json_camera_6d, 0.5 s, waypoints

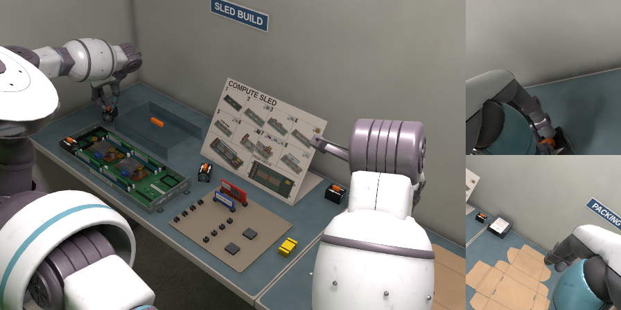R 252 113 857, -2 80 60, 67 -44 60, 119, tips 21 -14 152, 30 130 154, 6 130 155. L -483 -195 1973, 0 80 60, 98 12 -17, 5, tips 21 -45 153, 33 -71 154, 9 -71 154. Base. Camera 1133, 2 -80 -60
{"right": {"position": [0.252, 0.113, 0.857], "rotation": [-0.745, -0.415, 0.521, 0.666, -0.436, 0.605], "gripper": 0.119, "thumb": [0.021, -0.014, 0.152], "index": [0.030, 0.130, 0.154], "middle": [0.006, 0.130, 0.155]}, "left": {"position": [-0.483, -0.195, 1.973], "rotation": [0.206, -0.586, 0.784, 0.979, 0.119, -0.167], "gripper": 0.005, "thumb": [0.021, -0.045, 0.153], "index": [0.033, -0.071, 0.154], "middle": [0.009, -0.071, 0.154]}, "base": [0.000, 0.000, 0.000]}

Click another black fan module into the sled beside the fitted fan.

{"right": {"position": [0.252, 0.113, 0.856], "rotation": [-0.745, -0.418, 0.520, 0.667, -0.437, 0.604], "gripper": 0.119, "thumb": [0.021, -0.014, 0.152], "index": [0.030, 0.130, 0.154], "middle": [0.006, 0.130, 0.155]}, "left": {"position": [-0.488, -0.216, 1.951], "rotation": [0.300, -0.569, 0.766, 0.954, 0.176, -0.243], "gripper": 0.000, "thumb": [0.023, -0.057, 0.149], "index": [0.032, -0.065, 0.152], "middle": [0.008, -0.065, 0.151]}, "base": [0.000, 0.000, 0.001]}
